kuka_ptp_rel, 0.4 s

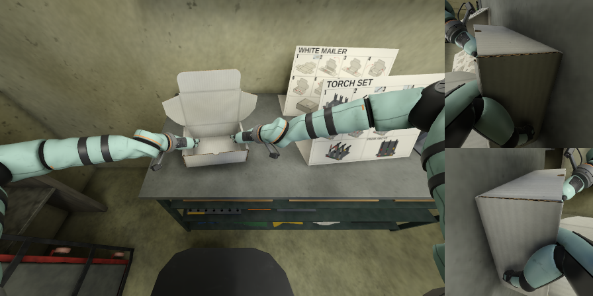R joints 101 52 -115 102 2 -14 52, 570 -74 28, 68 2 -73, -5 100 -2, 14, tips 13 26 104, 17 53 105, 3 52 105. L joints 69 65 -77 115 42 -38 9, 541 139 27, 66 12 -74, -16 99 2, 23, tips 12 -23 102, 18 -59 104, 4 -58 104. Torso joints 230. Base. Head 0 43. Camera 148 0 488, 63 0 -78, 0 -100 0

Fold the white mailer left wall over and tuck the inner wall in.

R: PTP_REL {A1 0.00, A2 0.07, A3 0.00, A4 0.15, A5 0.01, A6 -0.12, A7 0.01}
R: GRIP(11.4)
L: PTP_REL {A1 0.96, A2 0.87, A3 -0.07, A4 0.82, A5 1.29, A6 -0.27, A7 -0.17}
L: GRIP(19.1)
L: SET_thumb({thumb_x -0.9, thumb_y -1.0, thumb_z 0.5})
L: SET_index({index_x 1.0, index_y 0.4, index_z 0.1})
